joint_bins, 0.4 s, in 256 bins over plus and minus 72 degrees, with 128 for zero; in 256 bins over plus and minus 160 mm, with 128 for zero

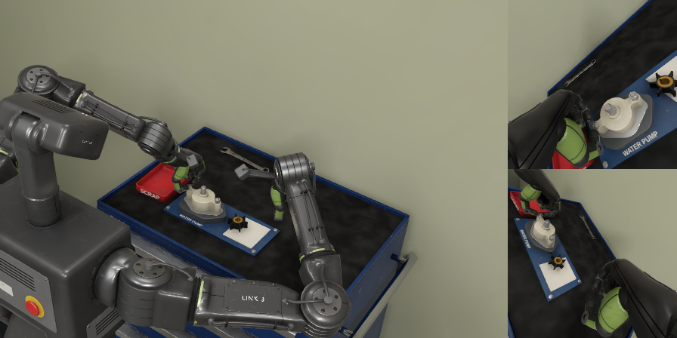R joints 78 60 -57 110 82 -78 16, 486 -232 1097, -1 0 -100, 85 52 -1, 9, tips 17 30 106, 18 64 108, 6 43 74, -10 40 66, -21 39 60. L joints 108 26 -110 106 65 -67 85, 512 45 1020, -1 0 -100, -100 7 1, 8, tips 18 -30 106, 18 -64 108, 6 -43 74, -10 -41 65, -22 -39 59. Torso joints 445. Base. Camera -595 -804 2111, 69 41 -59, 55 -84 6

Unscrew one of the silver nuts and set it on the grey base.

128 128 128 128 128 128 128 24 128 128 128 128 128 128 128 128 128 128 128 128 128 128 128 125 140 128 119 162 164 37 11 128 124 128 129 132 128 128 128 128 128 129 129 128 128 128 129 128 128 128
